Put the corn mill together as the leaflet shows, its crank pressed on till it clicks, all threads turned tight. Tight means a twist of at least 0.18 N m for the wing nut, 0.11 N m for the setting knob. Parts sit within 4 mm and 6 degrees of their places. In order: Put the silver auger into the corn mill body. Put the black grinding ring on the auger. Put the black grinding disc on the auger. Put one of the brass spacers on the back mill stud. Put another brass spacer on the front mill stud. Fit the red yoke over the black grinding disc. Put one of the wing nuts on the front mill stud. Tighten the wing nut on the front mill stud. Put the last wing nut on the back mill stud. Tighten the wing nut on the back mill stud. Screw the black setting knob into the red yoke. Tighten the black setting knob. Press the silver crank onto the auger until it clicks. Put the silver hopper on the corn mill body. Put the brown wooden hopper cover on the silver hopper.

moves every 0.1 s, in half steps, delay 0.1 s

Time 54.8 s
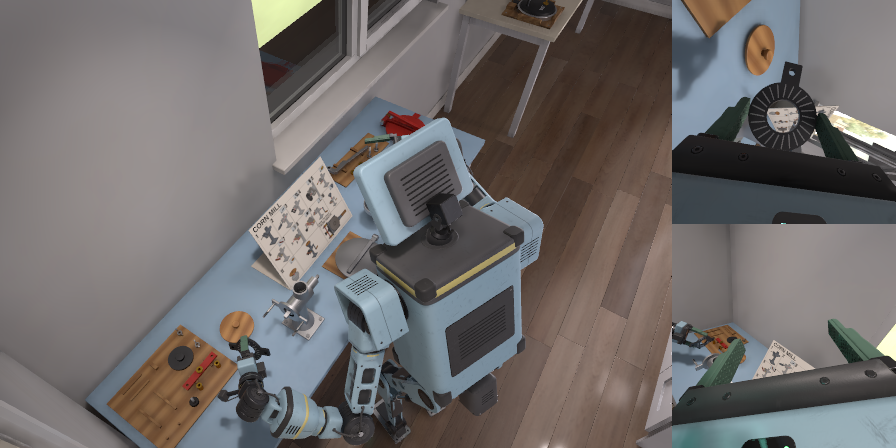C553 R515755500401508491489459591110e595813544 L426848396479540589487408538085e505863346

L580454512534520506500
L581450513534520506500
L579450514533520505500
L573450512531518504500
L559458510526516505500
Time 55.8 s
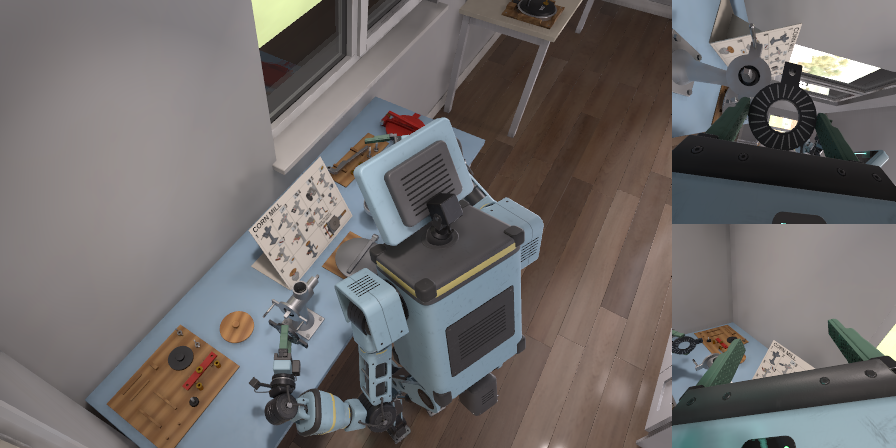C553 R515755501401508491489459591110e595813544 L455831400501501600500400501085e521870356

hold
hold
L500498500502500501500
L500500500
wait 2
L496506505e494506508
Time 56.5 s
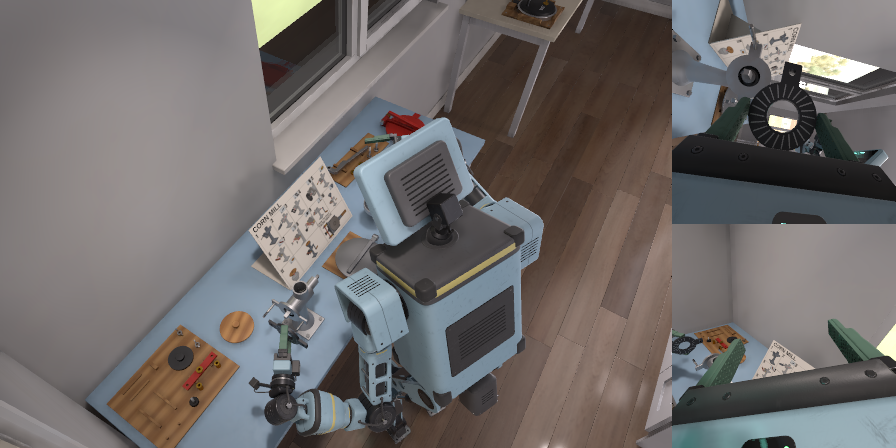C553 R515755501401508491489459591110e595813544 L455831400501500600500400500085e521870356

L489516511e492510514
L481528520e490510518
L474538526e487512520
L470544529e485512524
L468546530e485512524
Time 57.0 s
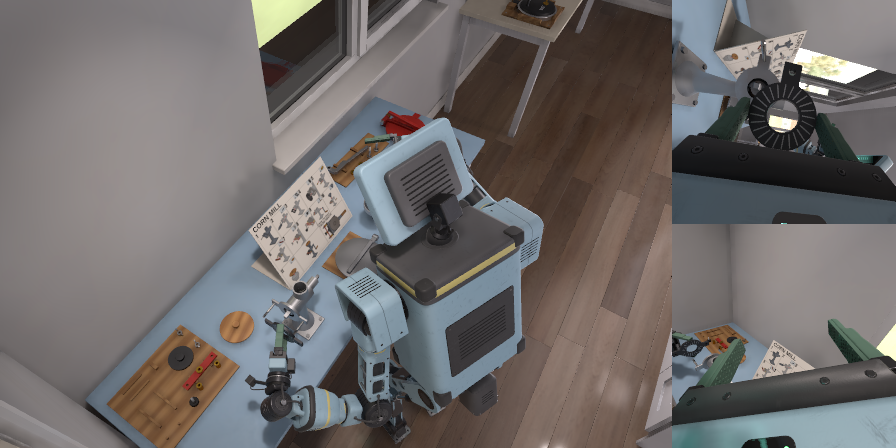C553 R515755501401508491489459591110e595813544 L450838404501500600500400500085e519873360

L470544530e486510522
L472542529497500501500e487510520
L483530525
L493518521
L502508516
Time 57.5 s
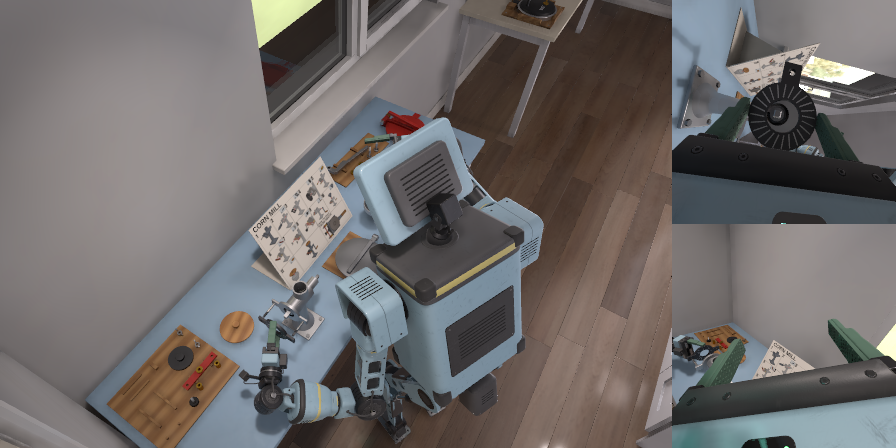C553 R515755501401508491489459591110e595813544 L444849412501501600501400501085e515875366

L507500514
L507498509
L506498507
hold
L502500501
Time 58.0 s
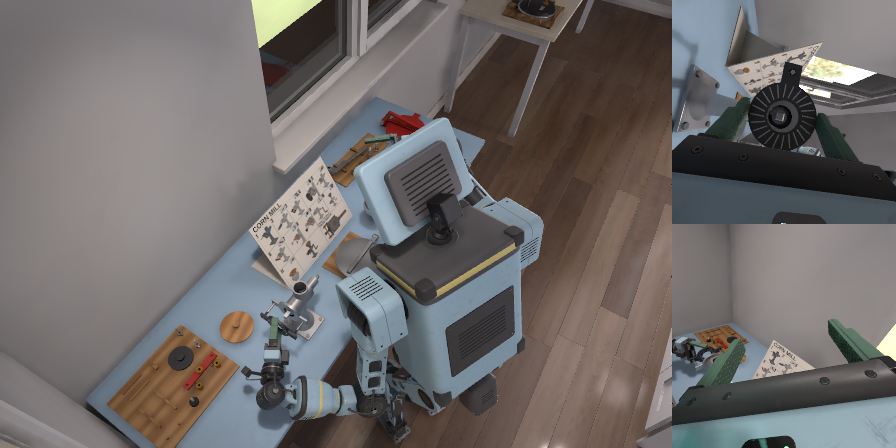C553 R515755501401508491489459591110e595813544 L445849415501501600501400501085e516876367

hold
hold
L505498504
L508498512
L513498521
L517498527
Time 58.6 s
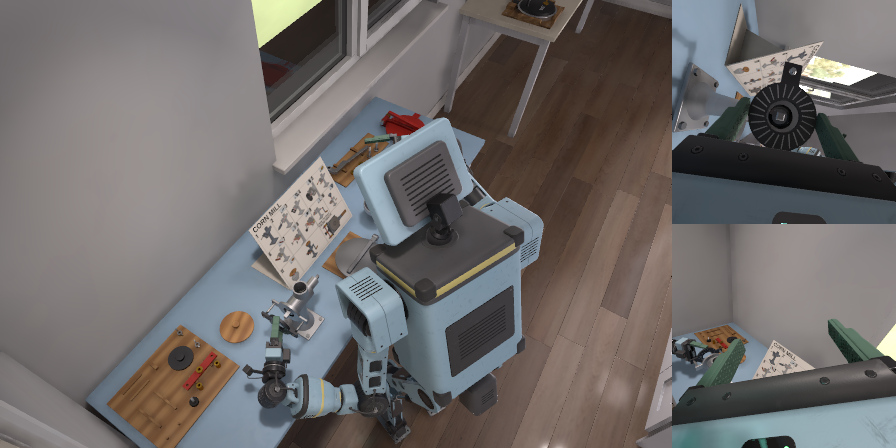C553 R515755501401508491489459591110e595813544 L446849416500501600500400501085e517876368

L520498530
L522498531
L519498528e518506523
L515496522e516506520
L510498513
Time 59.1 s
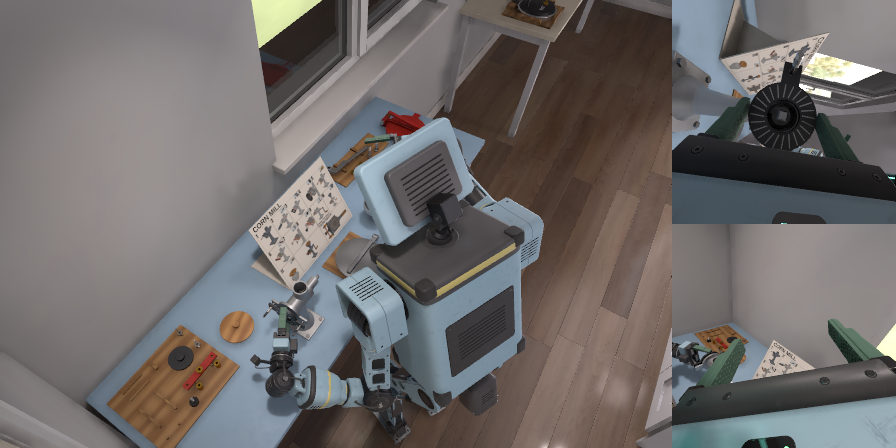C553 R515755500401508491489459591110e595813544 L451849424500501600500400501085e522877372

L506500507
L503498503
hold
hold
L502500501500500500514
hold
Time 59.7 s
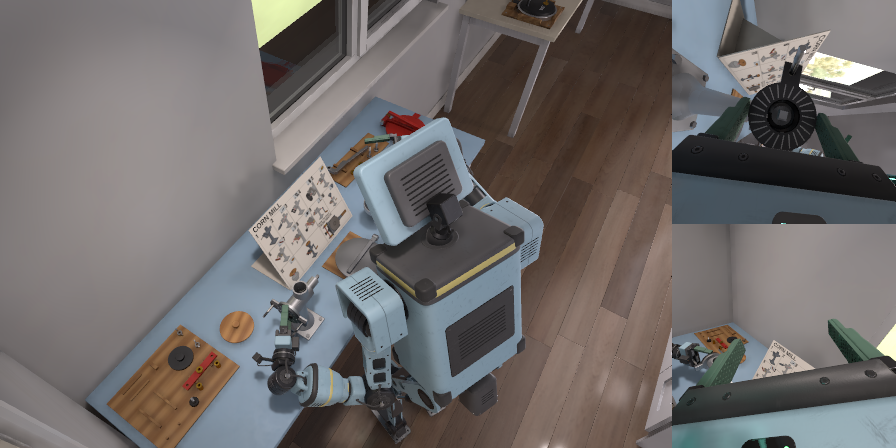C553 R515755500401508491489459591110e595813544 L452849425500501600500400501085e523878374

hold
hold
hold
hold
L499500491
L500500480
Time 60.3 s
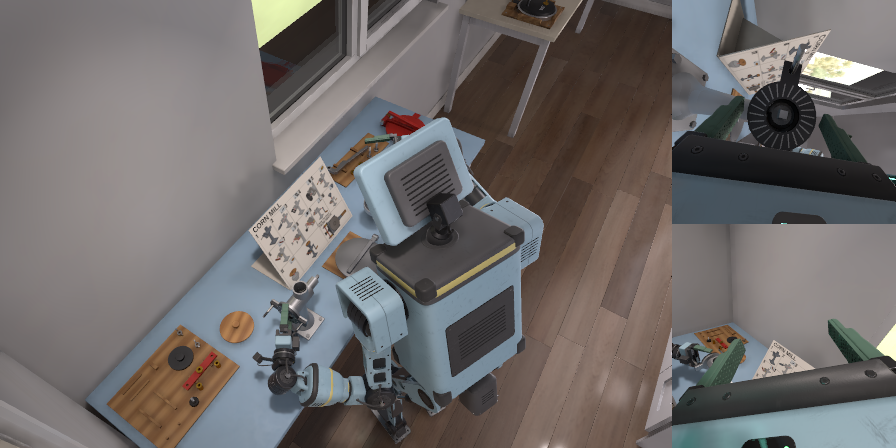C553 R515755501401508491489459591110e595813544 L452849425500501600500400501099e524878374

L498500458
L498500438
L489500430497500503500
L474502433492498508500
L455504448484498513500e452488464
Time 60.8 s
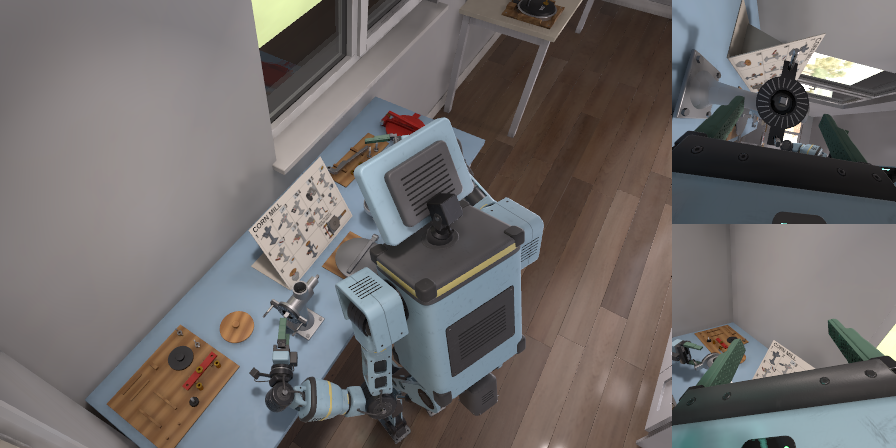C553 R515755501401508491489459591110e595813544 L451849413500502600501400502099e523875367

L438508467477498518500
L428510480473496521500
L424514485471496522500
L424516489471496522500
L423518491471496522500
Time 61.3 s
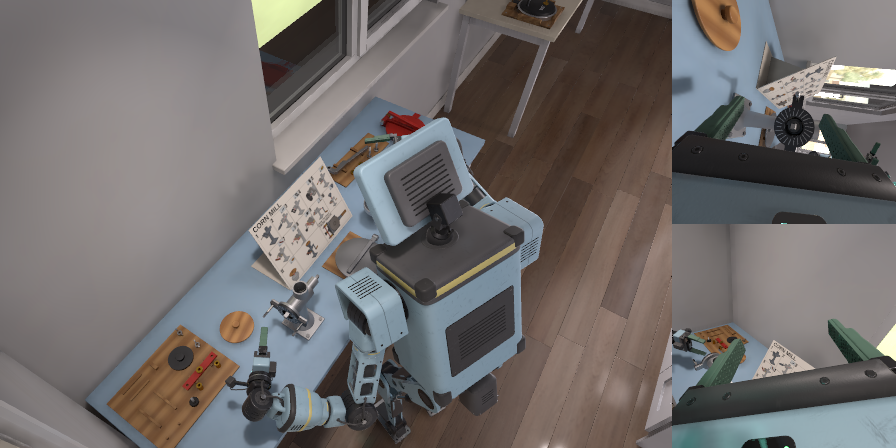C553 R515755501401508491489459591110e595813544 L433852404495524597519405525099e507871358

L424522494473496523500e446482490
L426522495472496525500e449484493
L428522495470494524500e453482493
L427522497471494522500
L429522498471496522500
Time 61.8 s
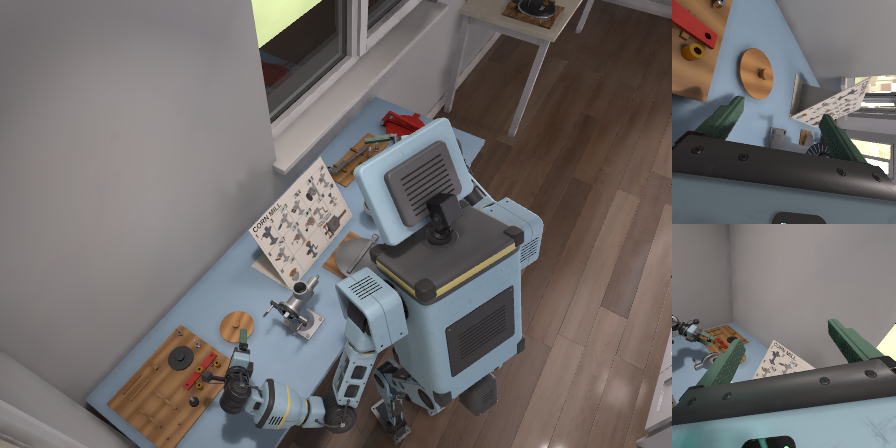C553 R515755501401508491489459591110e595813544 L413857403484546587537421549099e493866354

L431524499471496522500
L431524499473496523500
L432524497472496525500
L434522498470496524500
L435522498471496522500
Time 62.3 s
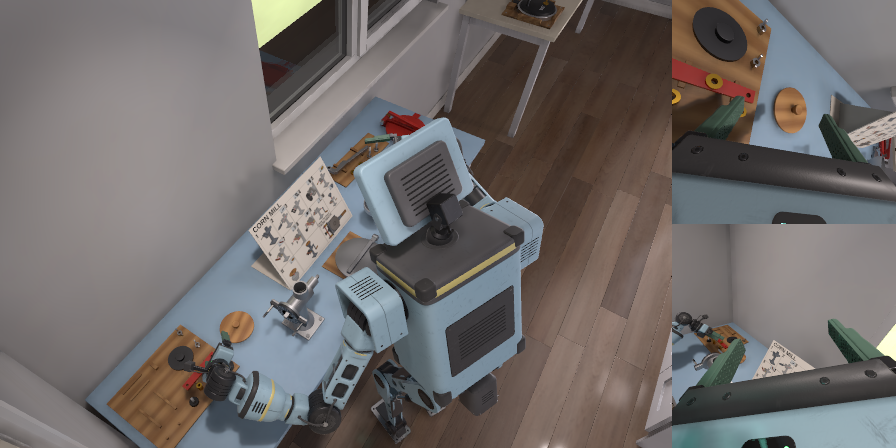C553 R515755501401508491489459591110e595813544 L394863402469562572550446568099e482860353

L435522498473496523500e470488509
L435522498473496523500
L438520497472494525500
L441518496472494525500
L442516497473496523500
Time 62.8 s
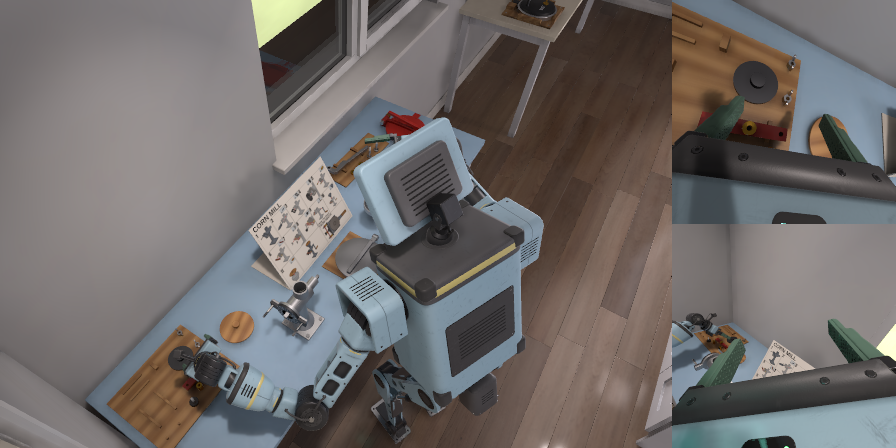C553 R515755501401508491489459591110e595813544 L377869402452570553555477580099e474856354

L447514497474498519500
L462512497480498516500
L475506498489498511500
L487502499496498505500
hold
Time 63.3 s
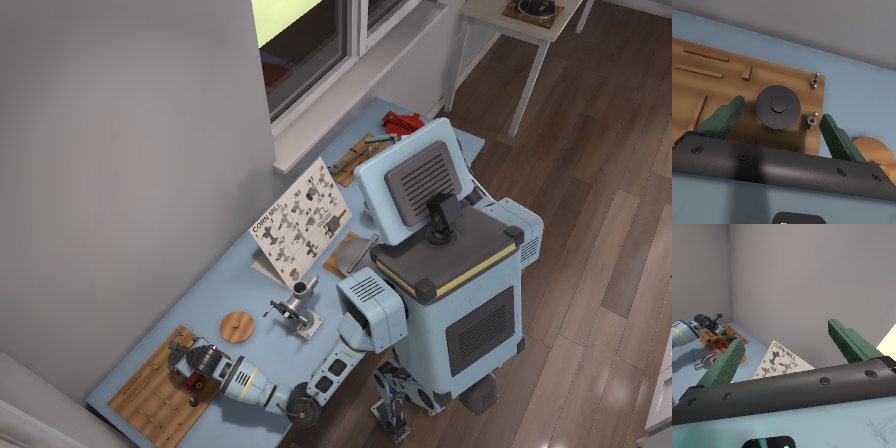C553 R515755501401508491489459591110e595813544 L366872401441570539555499584099e469853355

hold
L502502501500500500460
L500502500500500500460
L500500500500500500460
L500498500500500500465
hold
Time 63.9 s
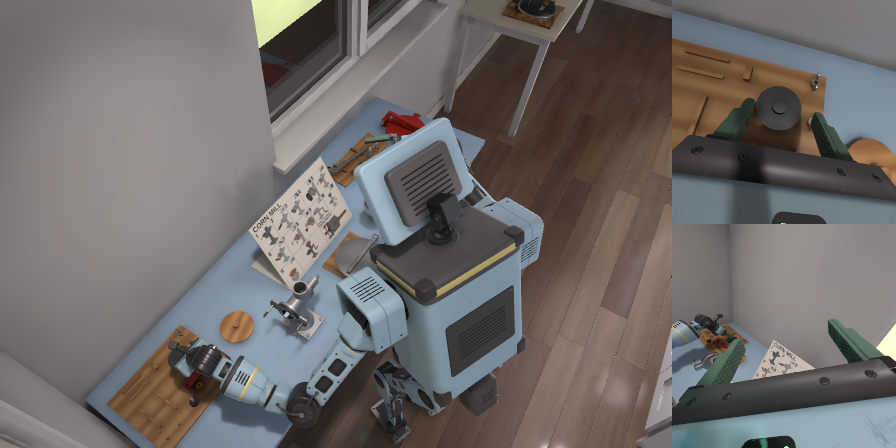C553 R515755501401508491489459591110e595813544 L366872402441570539554499584068e469853356

hold
L500502500
L499504502
L497508503
L489520504
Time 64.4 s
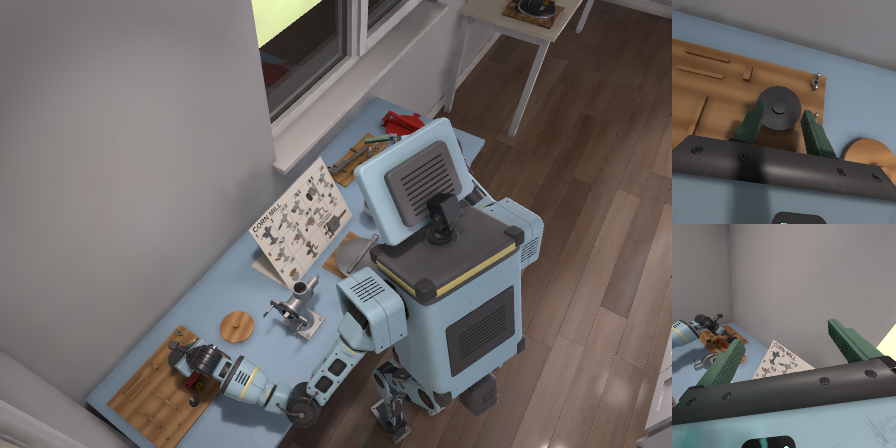C553 R515755501401508491489459591110e595813544 L366872402441570539554499584048e469853356

L483532508
L480542511497500501500
L477544512
L480538511
L483528510
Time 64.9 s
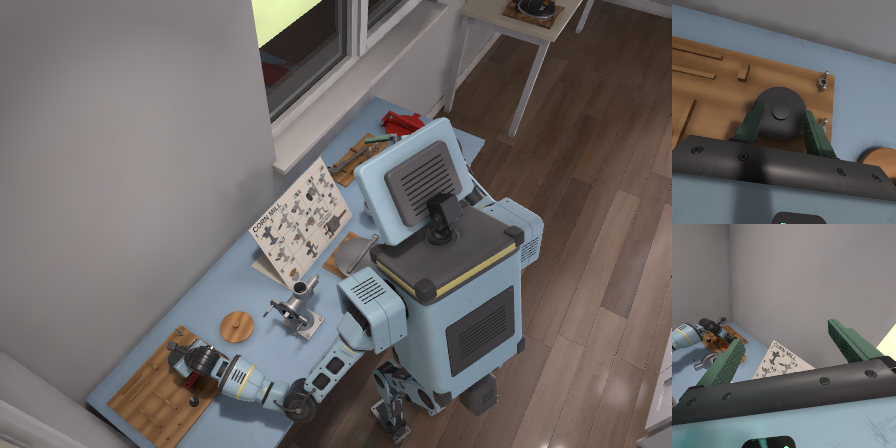C553 R515755501401508491489459591110e595813544 L361881404441571538555500584048e466854359

L488516508
L494508504
L499504502
hold
hold
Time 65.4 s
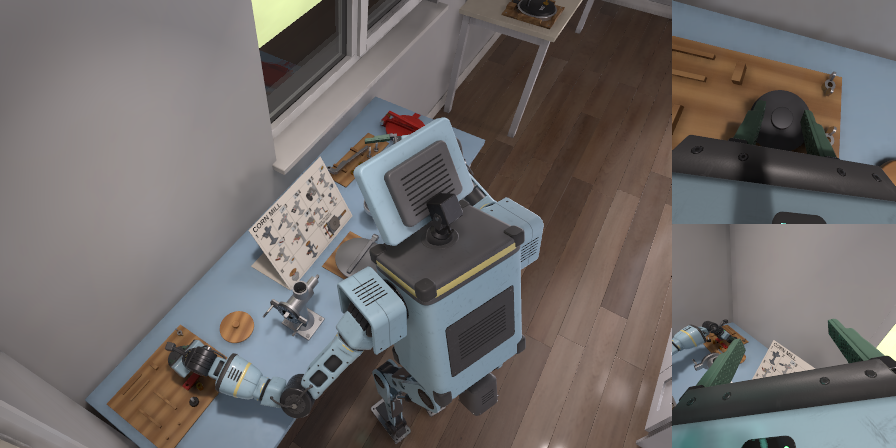C553 R515755500401508491489459591110e595813544 L358885406440571538554500584048e465854362

hold
L500502500
hold
hold
L500502500500500500460
L500502500500500500460
L500502500500500500460
L500502500500500500467e499506506
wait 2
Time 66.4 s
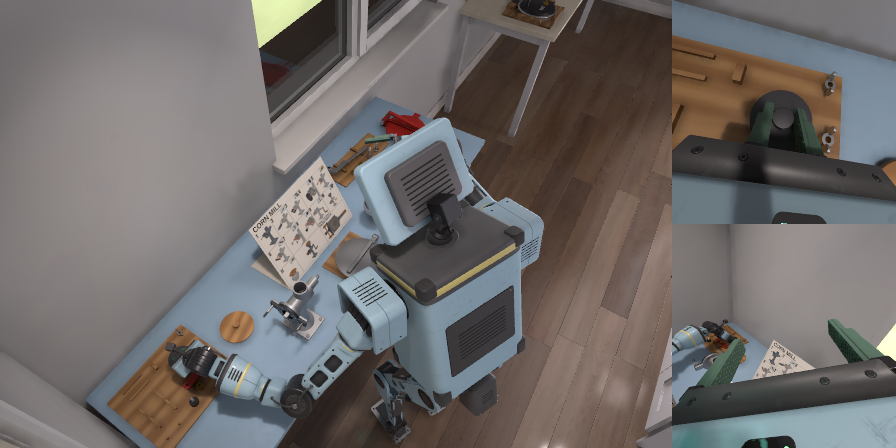C553 R515755500401508491489459591110e595813544 L358885405440570539554500584028e465855362

hold
hold
L499494502
L502484501
L504464500503500499500
L512446498505500498500
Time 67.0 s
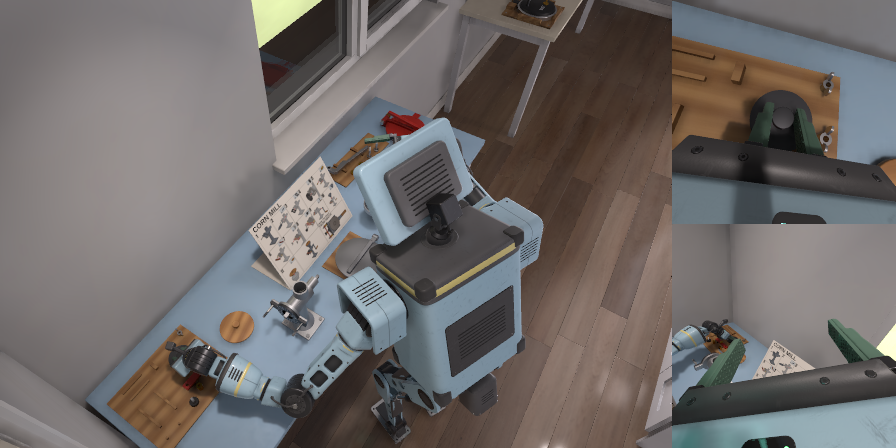C553 R515755501401508491489459591110e595813544 L359884406441571538554500584027e465855362

L529440499512500492500
L549446497521500487500
L567454496527500483500
L578462496530500480500e543524486
L580464497533500479500
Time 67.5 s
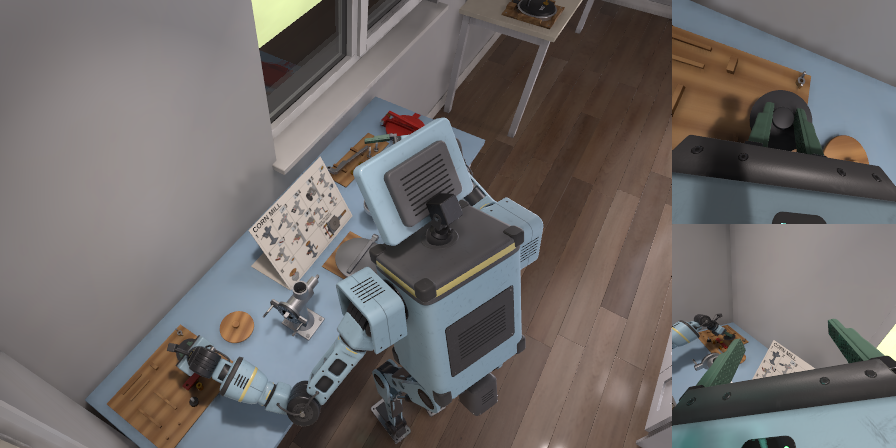C553 R515755500401508491489459591110e595813544 L371870405448569550553481582027e469854357

L580466497533500479500
L582464496533500479500
L582462496533500479500
L580462495533500479500
L580464495534500477500e546526504
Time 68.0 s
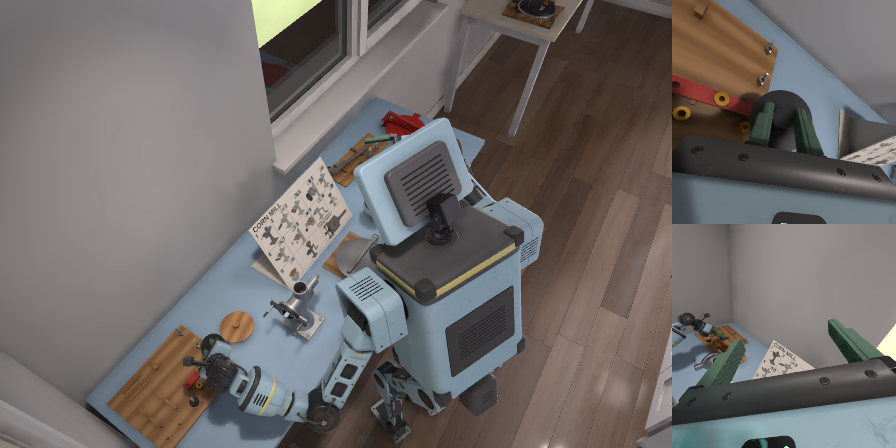C553 R515755500401508491489459591110e595813544 L390862404460562567548451573027e481861354

L580464495534500477500
L580462495533500479500
L580460495535500480500
L580460495535500478500
L580460495534502477500
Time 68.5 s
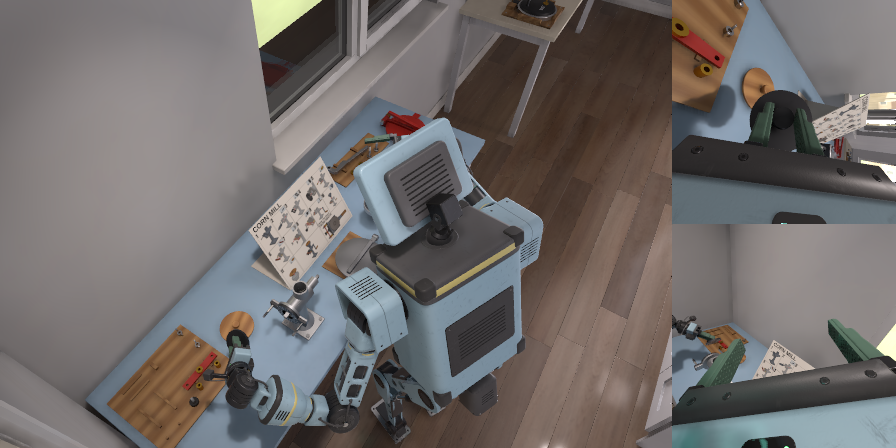C553 R515755501401508491489459591110e595813544 L412852402470546583535424555027e494867355

L581460493533502479500
L579460493533500479500e554520521
L579460493535500478500
L579460493535500478500
L577460492535500480500
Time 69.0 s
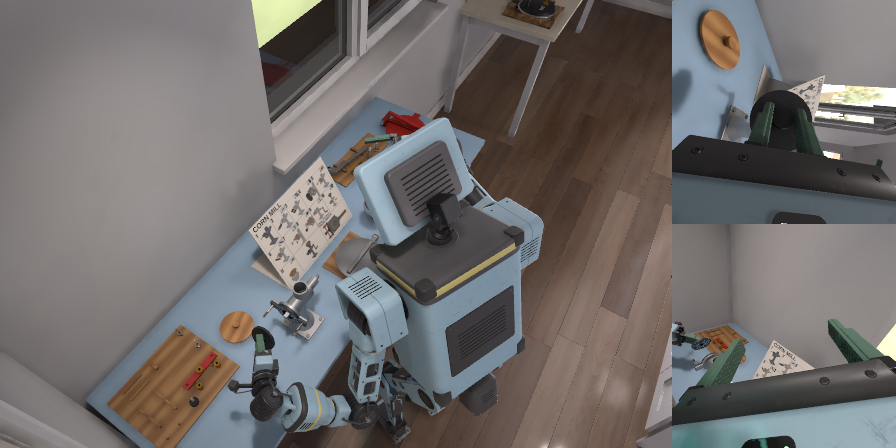C553 R515755501401508491489459591110e595813544 L435841400478522595517405526027e509871358

L573460492533500479500
L569462492530502480500
L553472494523502486500
L535482495517500490500
L517490496
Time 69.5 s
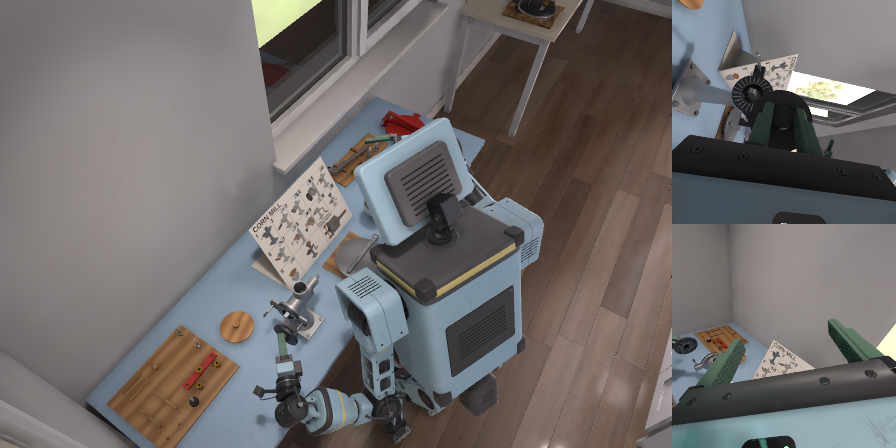C553 R515755501401508491489459591110e595813544 L452833398481502598501400503027e524873362

hold
L500498500
hold
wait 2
L492508508502500501500
L484522517e490512524
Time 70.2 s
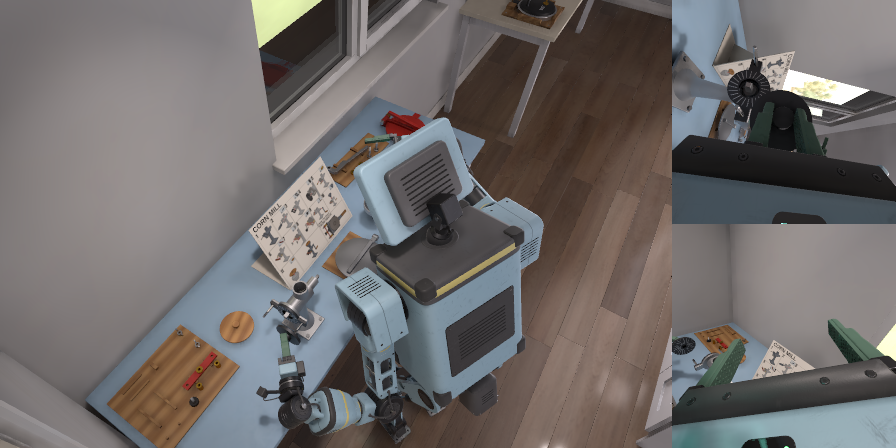C553 R515755501401508491489459591110e595813544 L454832397480501598500400500027e527873363

L473538528504500502500
L462550538503500503500
L460556544505502504500
L466554549503502503500
L485542550501500503500
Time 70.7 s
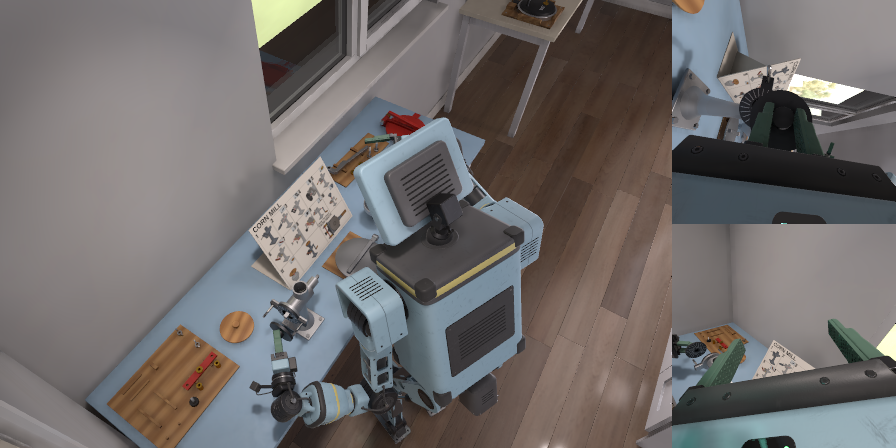C553 R515755501401508491489459591110e595813544 L446843405481497598502400498027e523877372

L502524551e512510544
L515510546502500501500e519508541
L521502537502500501500
L518498525
L513496516
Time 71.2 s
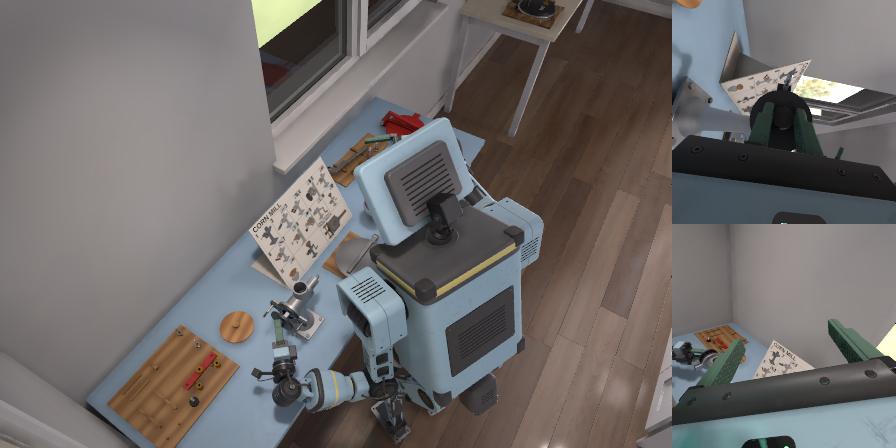C553 R515755501401508491489459591110e595813544 L446850418481496598504400497027e526880382

L509498510
L508498508
hold
hold
L500498500
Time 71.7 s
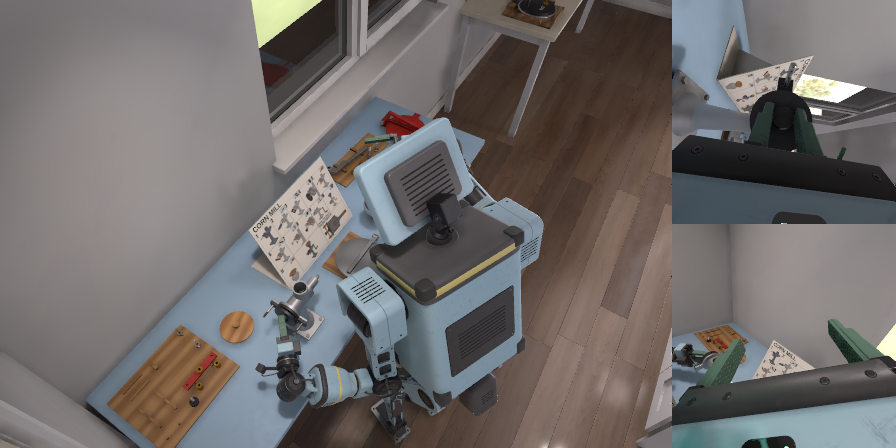C553 R515755501401508491489459591110e595813544 L448850420481497598504400497027e529879383

hold
hold
hold
L500496500
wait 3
L501498503
L503498503
L504496506
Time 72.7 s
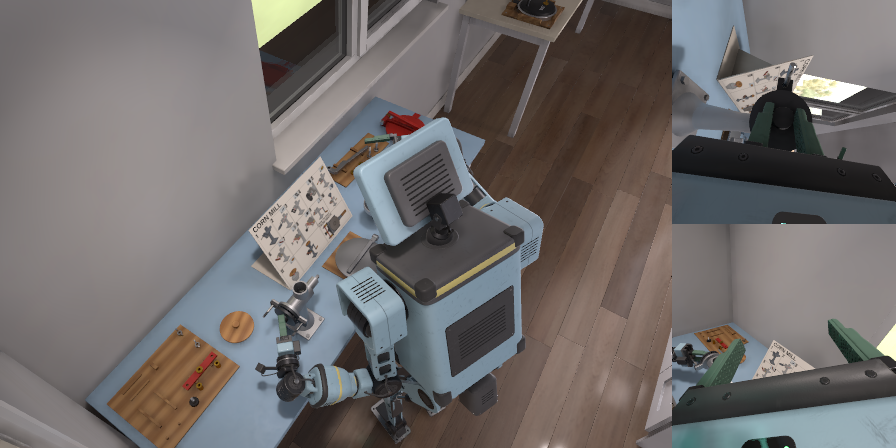C553 R515755501401508491489459591110e595813544 L448849421481497598504400497027e528880383

L506496507
L504498506
L503498503
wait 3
L502498501500500500500
hold
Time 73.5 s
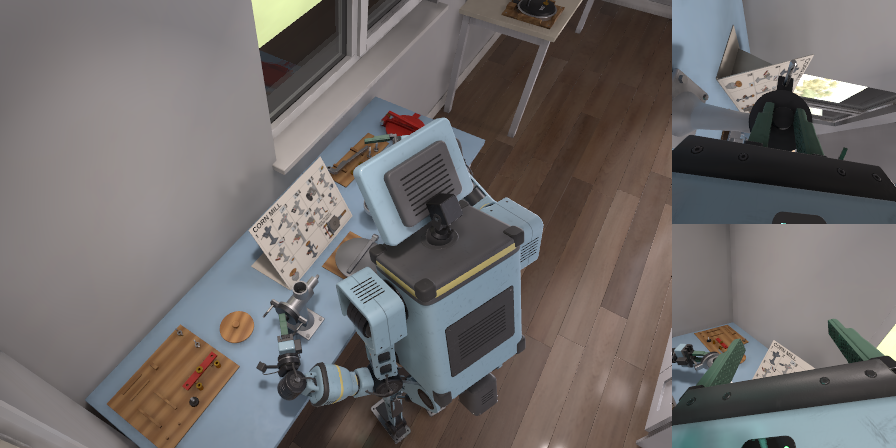C553 R515755500401508491489459591110e595813544 L449849421481497598504400498027e529879384

hold
hold
L501498503503500499518
hold
hold
L501500503
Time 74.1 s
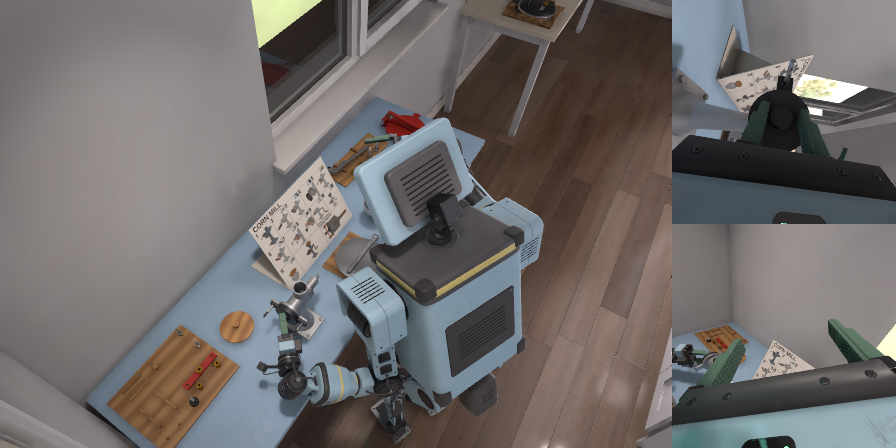C553 R515755500401508491489459591110e595813544 L449849422481497598504400498045e530879384

hold
hold
L502500494
L505502483
L509504458
L511504439
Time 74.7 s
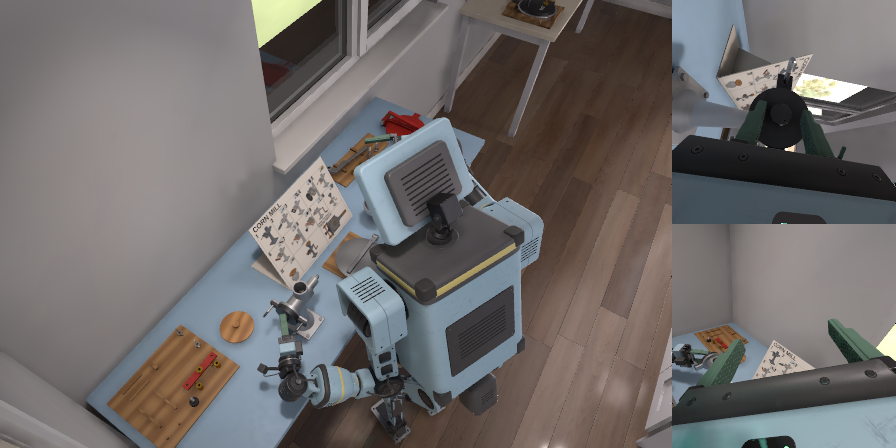C553 R515755501401508491489459591110e595813544 L450849419481496598504400497045e530879383

L509500434497502503500
L504498441491502505500e491492461
L493496460483500510500
L483492480476500516500
L476490490470500520500
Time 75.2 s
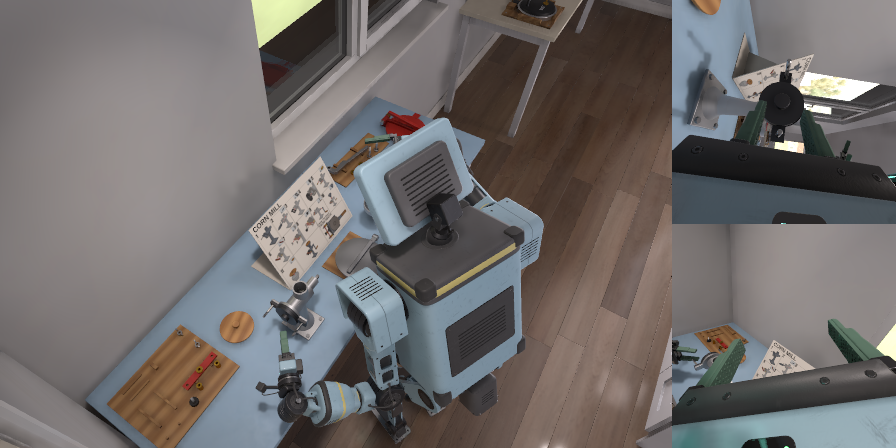C553 R515755501401508491489459591110e595813544 L450849405481504598510401506045e529877373

L472492494470500520500
L470494498470500520500
L468496497470500520500
L467498497470500520500
L465500496470500520500
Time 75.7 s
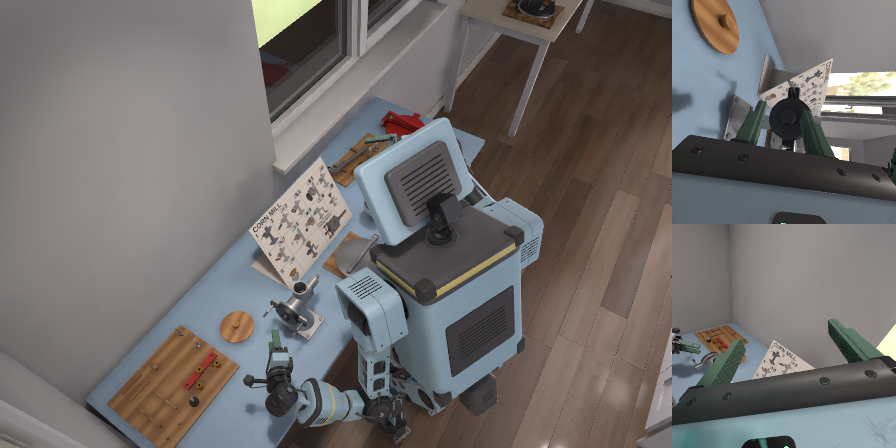C553 R515755501401508491489459591110e595813544 L443847404479526594526408531045e519874363

L463502495470500520500e461488479
L463506495469500522500e462488482
L460510496467500521500e465488481
L457512495468498519500
L455514494470498520500
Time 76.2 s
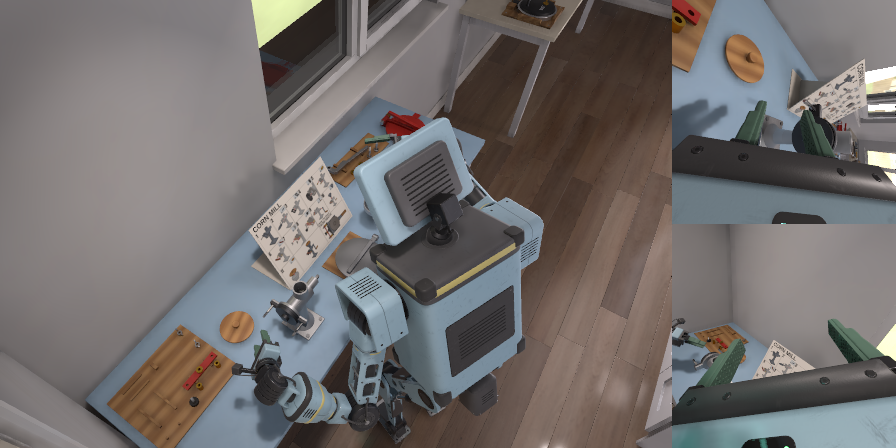C553 R515755501401508491489459591110e595813544 L432848403471549582543430557045e509871357

L454518491470500520500
L451522492470500520500
L449526491470500520500
L447532491470500520500
L444536489469500522500
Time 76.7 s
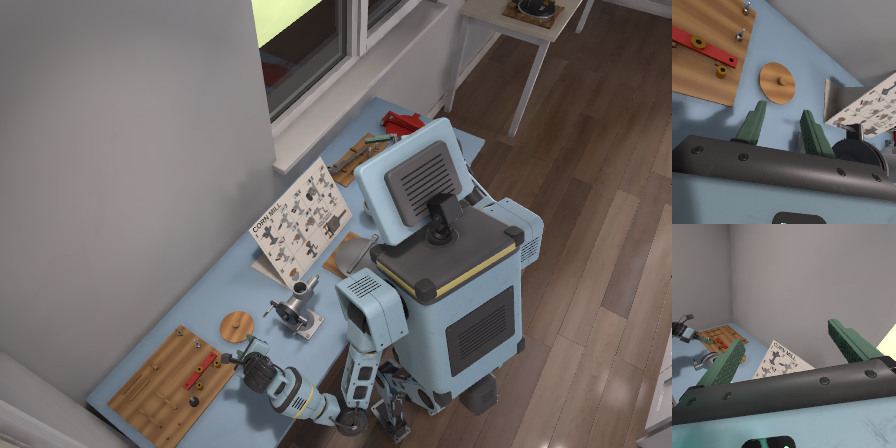C553 R515755501401508491489459591110e595813544 L419854401461563567553457573045e501867352

L443540486469500522500
L441544486470500520500
L442552484471498518500
L446554483472498519500e491502505
L459544485478500515500e495504507
